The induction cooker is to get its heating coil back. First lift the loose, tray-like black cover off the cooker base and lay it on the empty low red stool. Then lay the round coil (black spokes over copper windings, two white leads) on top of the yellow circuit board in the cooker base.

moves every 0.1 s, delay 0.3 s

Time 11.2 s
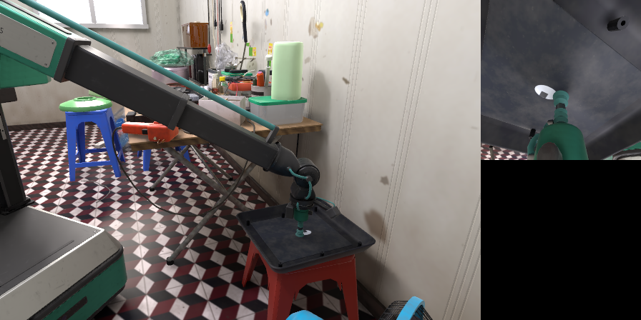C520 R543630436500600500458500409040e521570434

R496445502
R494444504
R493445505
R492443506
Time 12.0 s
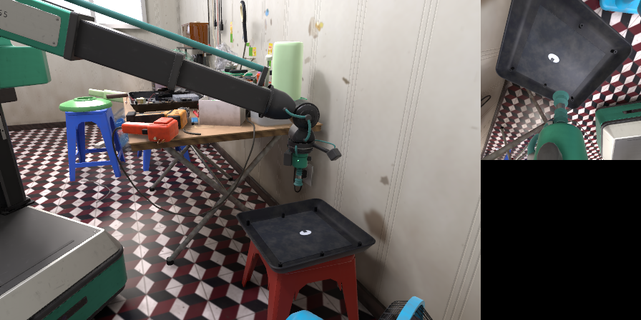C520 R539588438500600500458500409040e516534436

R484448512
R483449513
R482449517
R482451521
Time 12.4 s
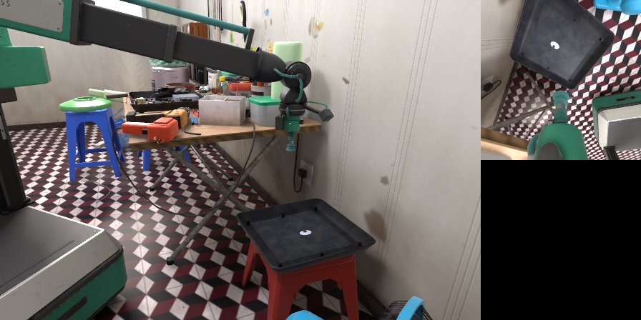C520 R533565443500600500458500409040e510514440

R481454527
R480458531
R479463537
R479467541
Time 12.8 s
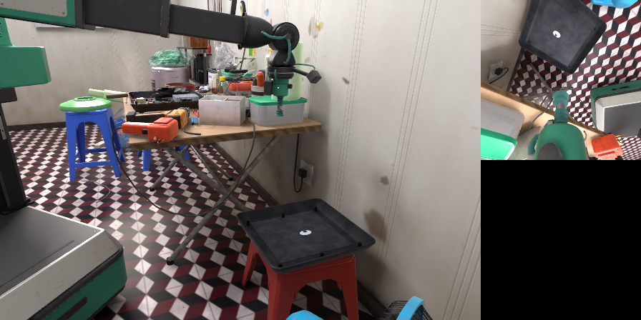C520 R526544451500600500458500409040e502494446

R480474544
R480480547
R481485551
R481489552
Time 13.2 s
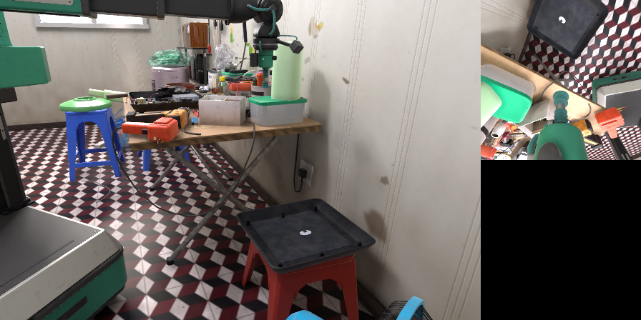C520 R517528467500600500458500409040e493480459

R482494553
R482496554
R482497554
R482497554
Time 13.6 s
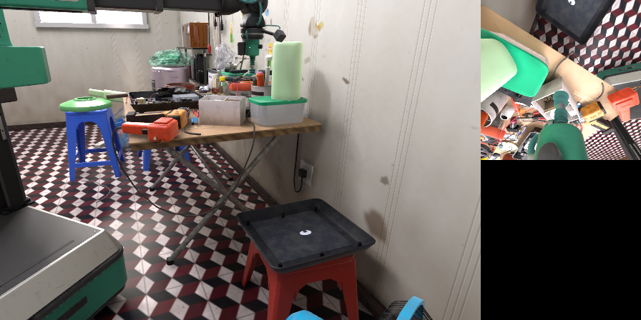C520 R509523489500600500458500409040e486474478

R482498554
R482498555
R483498553
R483498552
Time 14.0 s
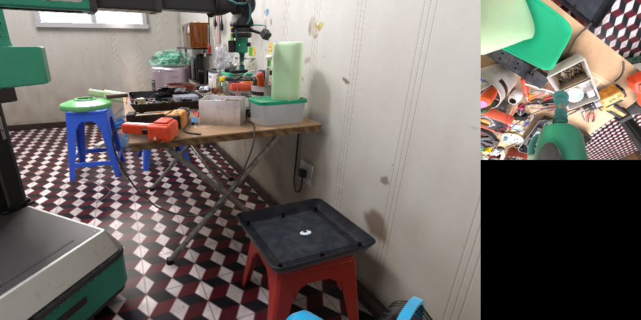C520 R501521512500600500458500409040e480473498

R483498554
R484498554
R486498555
R489499554
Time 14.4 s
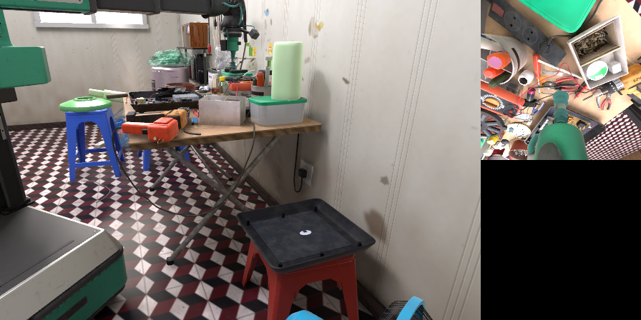C520 R494521536500600500458500409040e474472519

R493500556
R497500557
R502501556
R506501557
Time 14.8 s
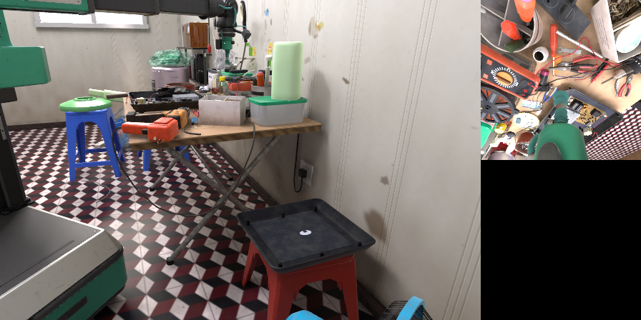C520 R489520559500600500458500409040e470471540

R511502556
R515503555
R518504552
R520503547
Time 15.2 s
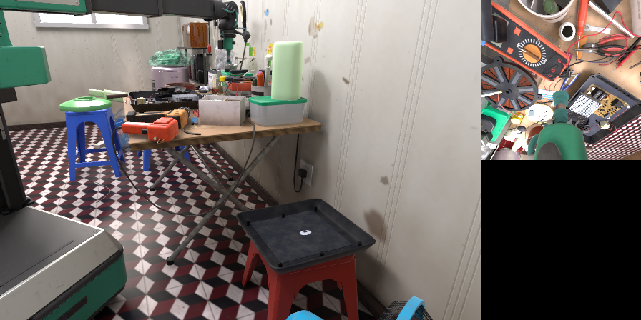C520 R490520583500600500458500409040e472472562

R520503540
R516502529
R509501517
R504500508
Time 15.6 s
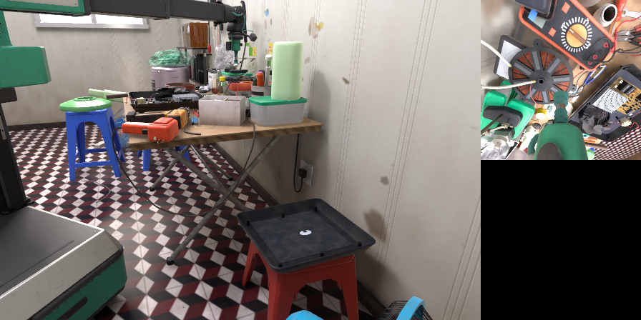C520 R498522605500600500458500409040e480473584

R501500503
hold
hold
hold
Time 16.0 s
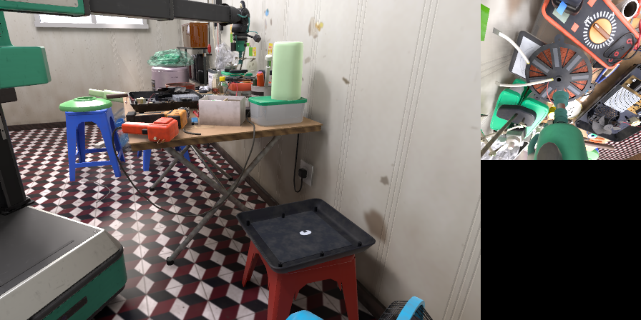C520 R502523612500600500458500409040e485474593

R500508500
R500518500
R500526501
R499529501500500500460
R499524500
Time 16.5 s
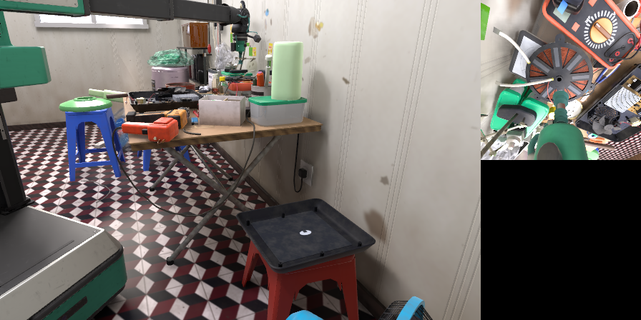C520 R502524612500600500458500409040e485475593

R500516500
R500511500
R500509500
hold
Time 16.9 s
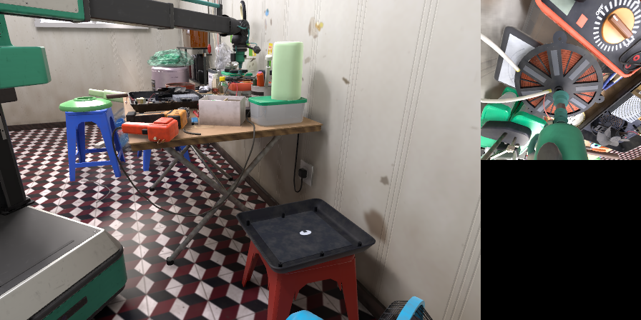C520 R502535612500600500458500409040e485485593

hold
R500501499
R501497498
R501490497
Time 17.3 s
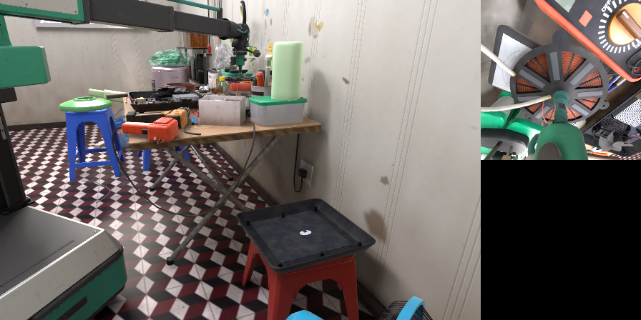C520 R502538612500600500458500409000e485488593

R500481497
R496471497
R493465498
R490468497
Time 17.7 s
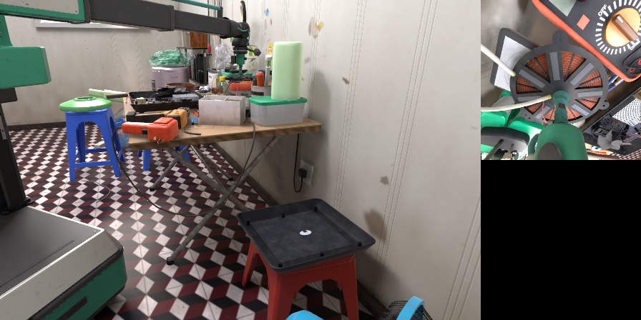C520 R502535611500600500458500409000e485486593

R490479497
R493489498
hold
hold
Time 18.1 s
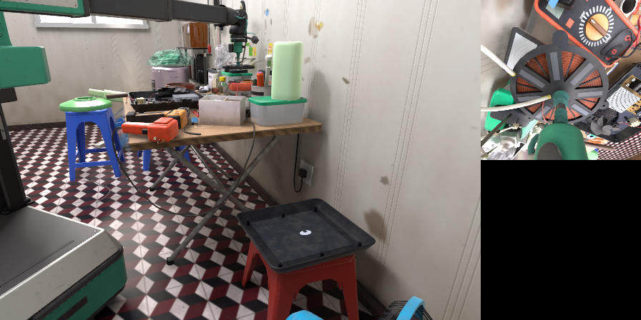C520 R499523610500600500458500409000e483475591

hold
R491499495
R480499489
R468498482
R460498477
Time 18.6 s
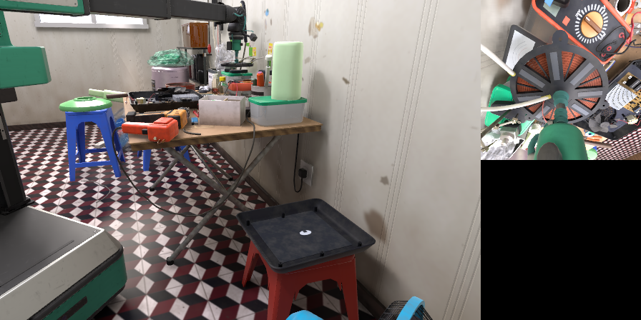C520 R497522610500600500458500409000e481473591

R453499474
R451499474
R451499474
R452499473
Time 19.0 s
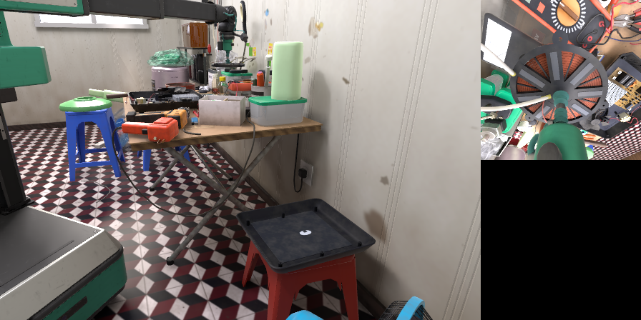C520 R485522603500600500458500409000e469473584

R450499473
R452501474
R453509474
R456518476
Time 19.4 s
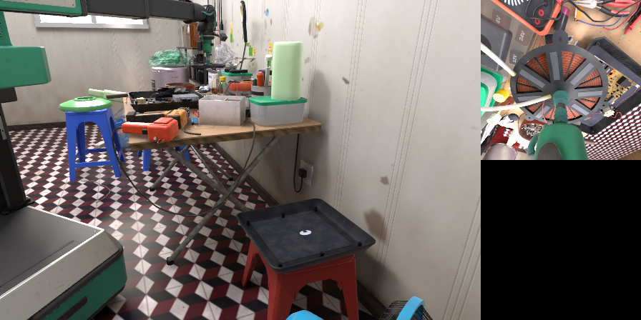C520 R464522592500600500458500409000e449473572

R463530479
R472539485
R482544491
R491541495
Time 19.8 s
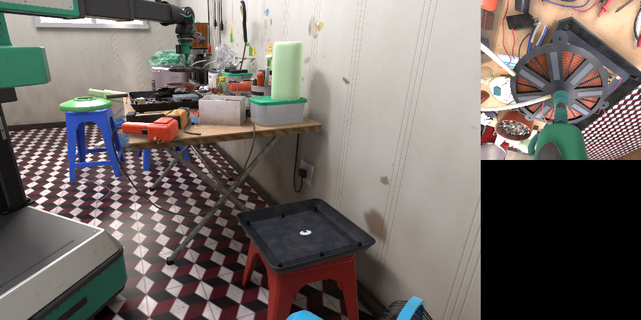C520 R444526581500600500458500409000e430477561

R497531498
R499521499
R500513500
R500509500
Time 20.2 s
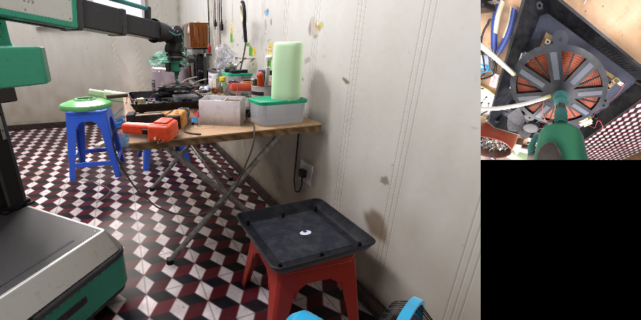C520 R435544577500600500458500409000e422492556

R500504500
hold
hold
R500501500500500500530
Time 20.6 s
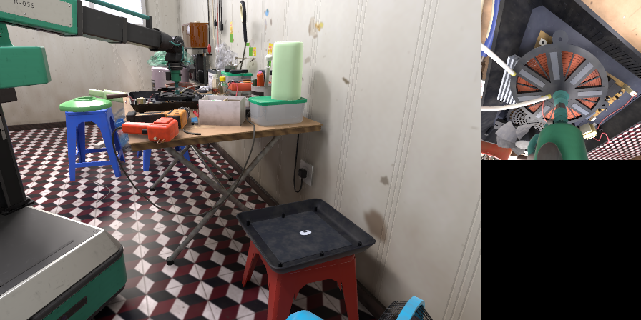C520 R435551577500600500458500409000e422498556

R500499500
hold
R500497500
R500492500
R500486499
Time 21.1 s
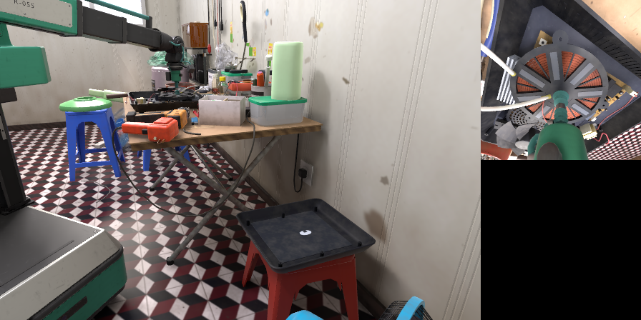C520 R435551577500600500458500409000e422498556

R499477499
R498468498
R495459494
R492456489
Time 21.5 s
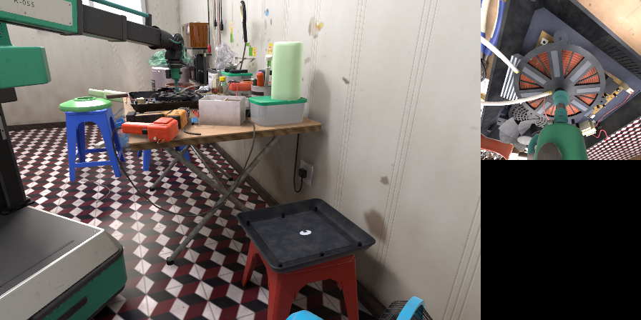C520 R435548577500600500458500409040e422496556

R489458484
R488464482
R489473485
R492483489
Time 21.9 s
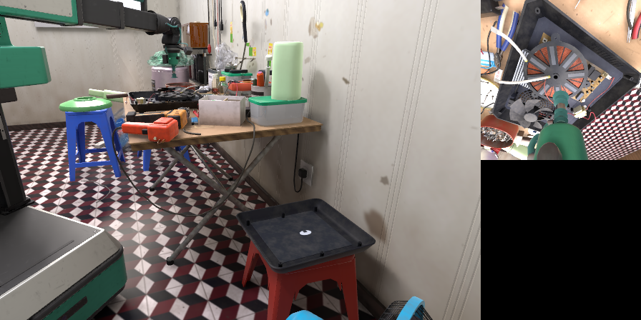C520 R433532574500600500458500409040e420482553

R496491495
R499497498
hold
hold
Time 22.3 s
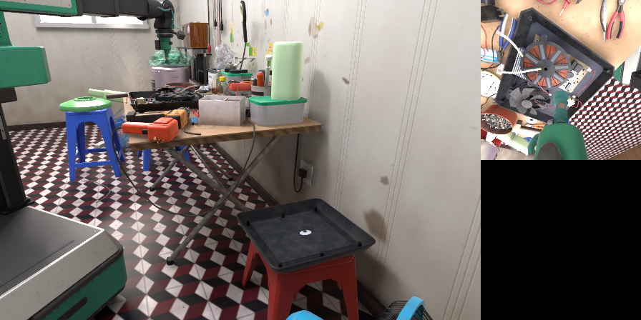C520 R429520568500600500458500409040e415471547

hold
hold
hold
hold
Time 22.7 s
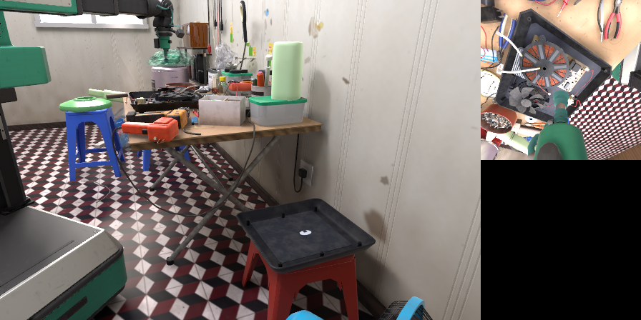C520 R428519567500600500458500409040e415471546

hold
hold
hold
hold
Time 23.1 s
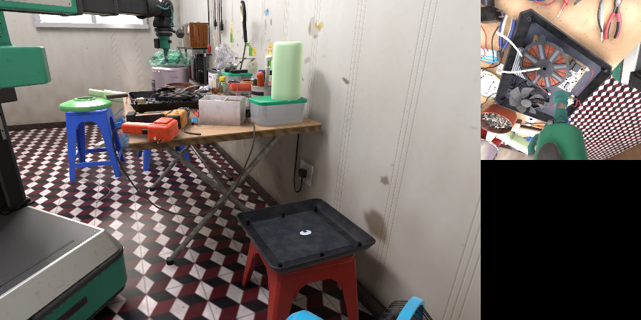C520 R429519567500600500458500409040e415471546

done
